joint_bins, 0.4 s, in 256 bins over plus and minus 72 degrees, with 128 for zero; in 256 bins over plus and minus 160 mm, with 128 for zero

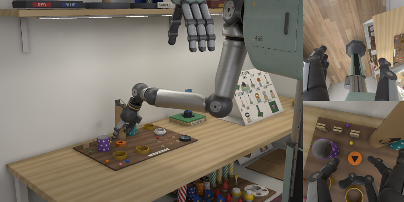R joints 6 0 52 92 15 -68 75, 397 -645 70, 27 -38 -88, -81 -59 1, 73, tips 0 -46 145, 23 104 128, 0 44 147, -23 -22 99. L joints 145 20 -119 104 -71 47 -102, 476 100 552, 0 0 -100, 0 -100 0, 126, tips 0 76 145, 23 -74 147, 0 -74 147, -23 -74 147. Torso joints 879. Base. Camera 894 872 634, -38 -89 -25, -92 39 0

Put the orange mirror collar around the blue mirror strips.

128 128 130 123 123 132 131 147 128 128 128 128 128 128 128 128 128 128 128 128 128 128 128 128 128 128 128 255 128 128 128 128 128 128 128 128 128 128 128 128 128 128 128 128
